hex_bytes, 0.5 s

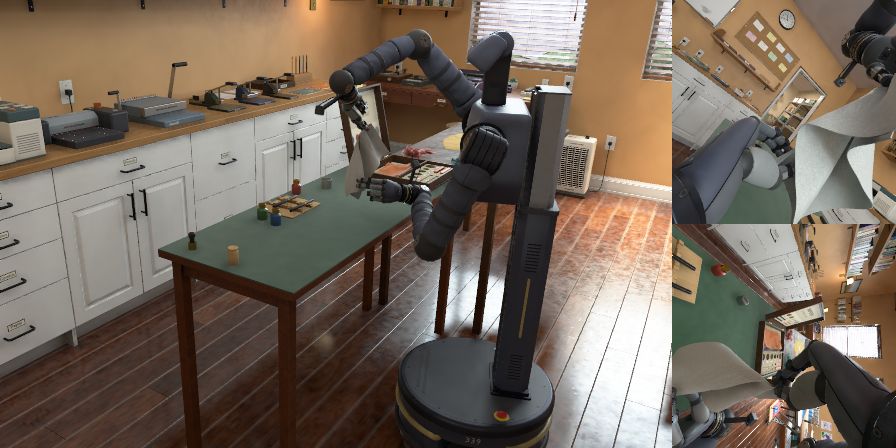R 102 419 1933, 62 76 18, -28 0 96, 0, tips 14 38 124, 24 47 125, 7 49 126, -10 42 56, -22 42 51. L 96 594 1872, -99 -1 17, 15 37 92, 9, tips 15 -34 124, 24 -59 125, 6 -59 125, -10 -41 64, -21 -40 58. Base. Camera 1510, 1 37 93, 100 -3 0

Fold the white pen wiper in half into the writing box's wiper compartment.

800800800800800800FFF800800800800800800800800800800800800800800800800800800800800800FE88276C277F7E589F7CA7FA8987BD8018007E98088017F5800800800
